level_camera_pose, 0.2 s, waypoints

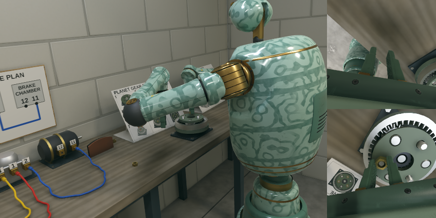R 118 445 1442, 1 100 0, 12 0 -99, 22. L -34 401 1139, 0 100 1, 12 -1 99, 22. Base. Camera 557, -2 28 96, 100 9 0
R530611611501600500512500401022 L491600535500600501512499599022 B500500500

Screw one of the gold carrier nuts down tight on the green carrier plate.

R530612610501600500512500401000 L492600535
